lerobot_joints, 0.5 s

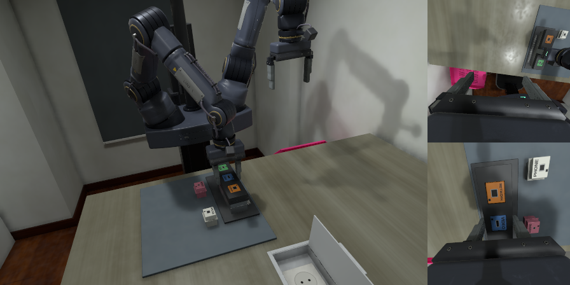R joints -26 57 -4 93 -23 41 45, 465 -6 79, 0 0 -100, -4 -100 0, 58. L joints -15 11 -8 97 -19 76 12, 420 237 340, 0 0 -100, 0 -100 0, 110. Torso joints 522. Base. Camera 1164 -209 586, -86 21 -46, 29 95 -11
{"right_j1.pos": -26.3, "right_j2.pos": 57.0, "right_j3.pos": -3.8, "right_j4.pos": 93.0, "right_j5.pos": -23.4, "right_j6.pos": 40.6, "right_j7.pos": 45.5, "right_grip.pos": 53, "left_j1.pos": -15.1, "left_j2.pos": 11.0, "left_j3.pos": -8.4, "left_j4.pos": 96.5, "left_j5.pos": -18.9, "left_j6.pos": 75.8, "left_j7.pos": 12.0, "left_grip.pos": 100, "t1.pos": 521.6, "forward.pos": 0.0, "left.pos": 0.0, "turn_left.pos": 0.0}

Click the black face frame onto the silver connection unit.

{"right_j1.pos": -26.4, "right_j2.pos": 56.5, "right_j3.pos": -3.7, "right_j4.pos": 93.2, "right_j5.pos": -23.3, "right_j6.pos": 41.0, "right_j7.pos": 45.5, "right_grip.pos": 68, "left_j1.pos": -15.1, "left_j2.pos": 11.0, "left_j3.pos": -8.4, "left_j4.pos": 96.5, "left_j5.pos": -18.9, "left_j6.pos": 75.8, "left_j7.pos": 12.0, "left_grip.pos": 100, "t1.pos": 521.6, "forward.pos": 0.0, "left.pos": 0.0, "turn_left.pos": 0.0}
